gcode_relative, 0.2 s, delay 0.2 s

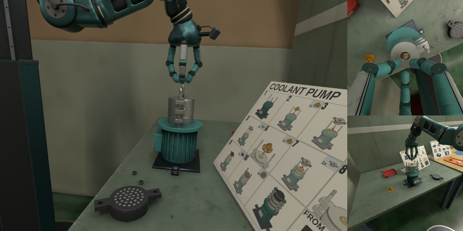R 413 375 262, 0 -1 -100, -35 -94 1, 20, tips 0 -18 152, 16 9 153, -16 9 153. Base. Camera 811 -70 287, -67 70 -23, 71 70 5

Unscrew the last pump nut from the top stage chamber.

G91 G1 X-0.1 Y-0.6 Z-4.0 A0.0 B0.0 C0.0 S19.6
